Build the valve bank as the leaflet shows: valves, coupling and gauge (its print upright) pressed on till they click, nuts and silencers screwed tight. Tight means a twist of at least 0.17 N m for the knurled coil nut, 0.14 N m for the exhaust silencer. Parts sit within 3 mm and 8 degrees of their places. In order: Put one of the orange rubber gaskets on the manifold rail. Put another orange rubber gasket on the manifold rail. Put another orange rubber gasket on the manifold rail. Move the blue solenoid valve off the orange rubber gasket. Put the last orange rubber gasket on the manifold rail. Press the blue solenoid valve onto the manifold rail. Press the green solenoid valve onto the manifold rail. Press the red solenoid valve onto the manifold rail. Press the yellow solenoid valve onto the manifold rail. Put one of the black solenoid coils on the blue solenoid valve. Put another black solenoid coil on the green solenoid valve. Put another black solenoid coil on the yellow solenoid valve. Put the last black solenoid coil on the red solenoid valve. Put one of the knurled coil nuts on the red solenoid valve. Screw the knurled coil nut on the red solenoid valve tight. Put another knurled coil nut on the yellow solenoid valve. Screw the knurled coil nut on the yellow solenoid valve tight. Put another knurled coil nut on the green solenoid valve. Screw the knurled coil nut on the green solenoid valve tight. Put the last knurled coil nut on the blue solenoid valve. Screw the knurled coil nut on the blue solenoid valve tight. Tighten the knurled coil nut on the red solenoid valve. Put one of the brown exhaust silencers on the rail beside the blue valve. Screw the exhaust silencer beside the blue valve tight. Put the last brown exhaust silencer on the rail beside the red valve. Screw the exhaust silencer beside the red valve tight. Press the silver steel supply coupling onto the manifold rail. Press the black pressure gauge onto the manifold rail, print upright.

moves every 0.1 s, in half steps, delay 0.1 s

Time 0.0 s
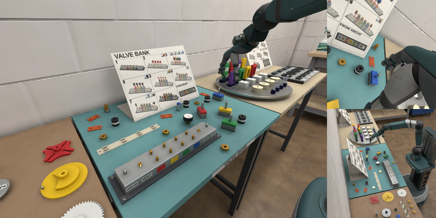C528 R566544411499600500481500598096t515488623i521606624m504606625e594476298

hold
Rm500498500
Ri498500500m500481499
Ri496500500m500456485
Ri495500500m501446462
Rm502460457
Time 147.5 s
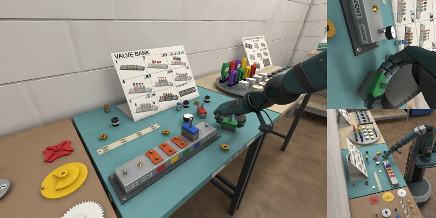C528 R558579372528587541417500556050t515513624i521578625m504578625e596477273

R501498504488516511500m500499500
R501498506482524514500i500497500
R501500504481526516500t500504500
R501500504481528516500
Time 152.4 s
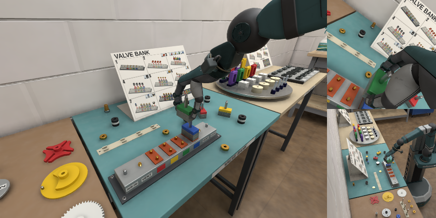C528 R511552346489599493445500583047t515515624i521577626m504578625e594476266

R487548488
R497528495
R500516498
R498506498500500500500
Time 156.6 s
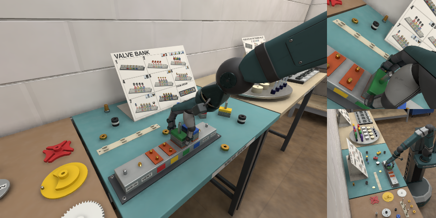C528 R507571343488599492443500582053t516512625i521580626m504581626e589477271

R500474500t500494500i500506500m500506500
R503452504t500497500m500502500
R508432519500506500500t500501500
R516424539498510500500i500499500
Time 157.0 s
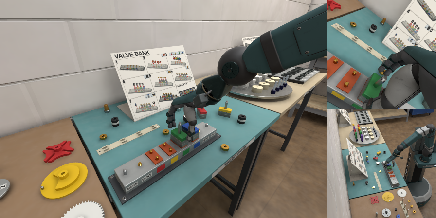C528 R508562344488599492444500583064t515507625i521586626m504586626e591477269

R525432562498516500500
R535452581498520502500
R540472594500522502500
R543484599500522502500
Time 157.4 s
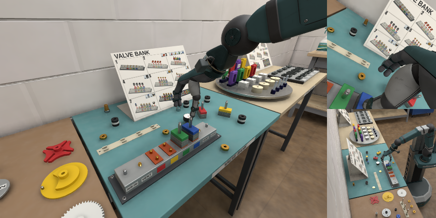C528 R514551359486599493455500589063t515508625i521585626m504586626e591477272

R549494598500524502500
R556500594500524502500
R564502591500524502500
R569504588500522502500
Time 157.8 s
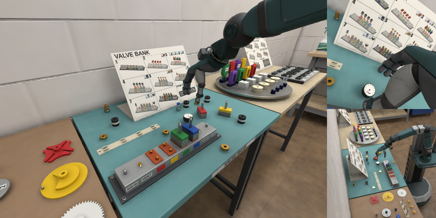C528 R523550376484598494468500595063t515508625i521585626m504586626e589478278

R571512585500522502500
R570520581500522502500
R565534574500520502500
R556546562500516502500
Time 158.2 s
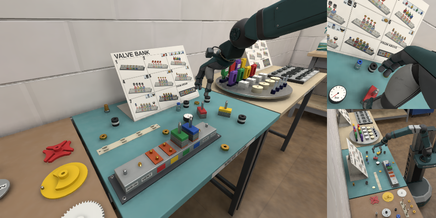C528 R536553393481598497483500599063t515508625i521585626m504586626e589481287

R536548537
R518540517502504500500
R507528505
R504516501
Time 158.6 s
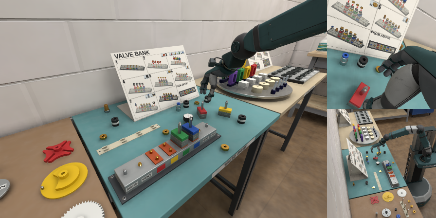C528 R542563400481598498489500599063t515508625i521585626m504586626e588484294

R502506500
hold
hold
R491520496500502502500
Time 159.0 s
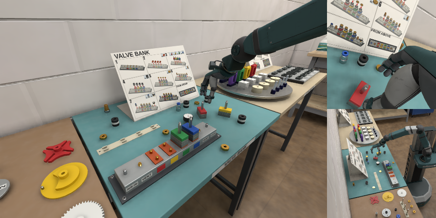C528 R542563400481598498489500599063t515508625i521585626m504586626e588484294

R484540493499502504500
R484558493
R489564496
R493556497
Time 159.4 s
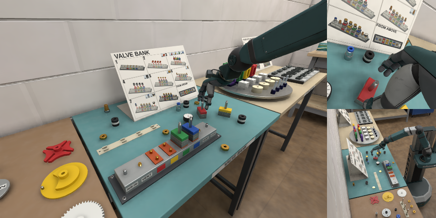C528 R539574399479598498490500600063t515508625i521585626m504586626e586486297

R496540499
R498520500
hold
hold
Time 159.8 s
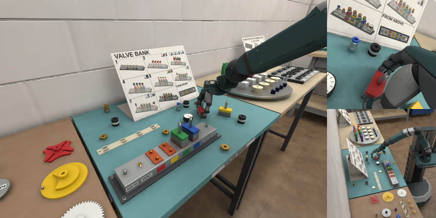C528 R539579399479598498490500599063t515508625i521585626m504586626e585487299

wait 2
Rt500504500i500496500m500495500
hold
Rt500504500i500496500m500495500
Rt500504500i500495500m500494500
Rt500504500i500495500m500494500
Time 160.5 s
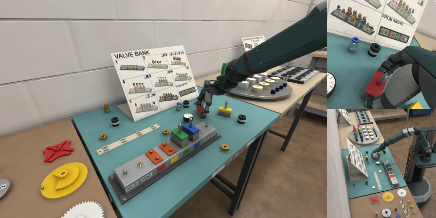C528 R539579399479598498490500599054t516512625i521581626m504580626e585487299

Rt500499500i500495500m500494500
Ri500494500m500499500
Rt500504499i500498499m500499499
R500500498502496498500t500506499
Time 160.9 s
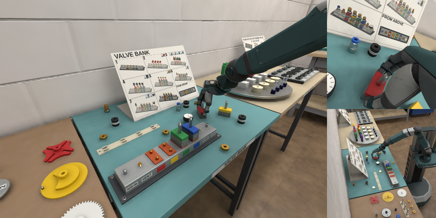C528 R539579399479598498490500599050t516511625i521576626m504576626e585487299

R498502498502486491500t500507499i500499499m500498499
R496502501503476483500t500505500i500498500
R494502501504470479500
R496504499506470478500
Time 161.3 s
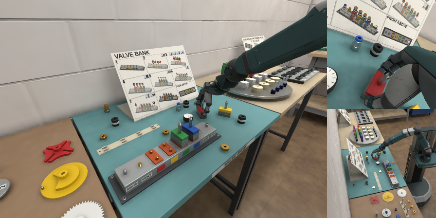C528 R539579399487599497479500598049t516513624i521577625m504577625e585488300

R498506498503480487500
R500508498
R500510500
R500510500
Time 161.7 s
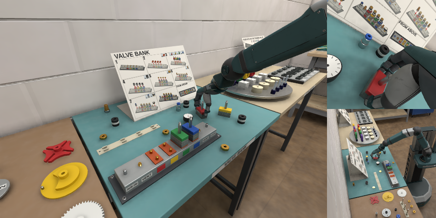C528 R538580399495600499468500595049t516513624i521577625m504577625e584488300

hold
R500506498
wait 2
R500502500t499506500i500496500
Rt500511499i500493499m500496500
Rt500514498i500491498m500495499
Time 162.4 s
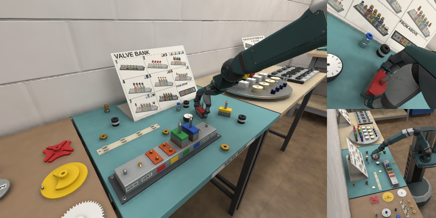C528 R538580399495600499468500595047t516514624i521576625m504576625e584488301

R502502500i500492499
Rt500515498i500492499m501495499
R500500498
R500496498500500500500i499491499
R500488500
R500470500
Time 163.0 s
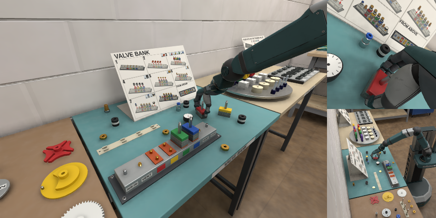C528 R538580398495600498468500595047t515514624i521576625m505576625e584488300

R500452500
R500432500
R500422500
R500424500
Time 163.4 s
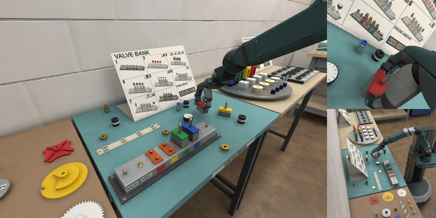C528 R538569398495600499468500595047t515514624i521576625m505576625e586485296

R500440500
R500466500
R500488500
hold
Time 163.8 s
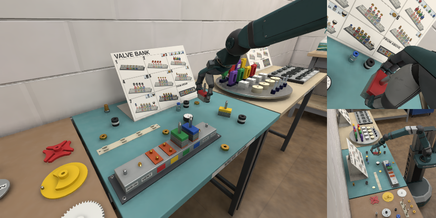C528 R539559398495600498468500595047t515514624i521576625m505576625e587484294

hold
Rt502514499m500494499 B501500500
B509500500
B524500500
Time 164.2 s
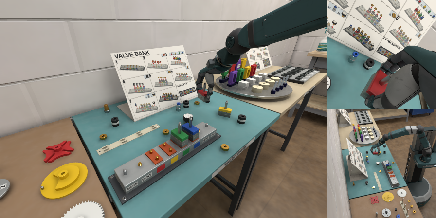C528 R538559398495600499468500595047t515514624i521576625m504576625e587484294

B541500502
B551500504
B554501504
B549501503
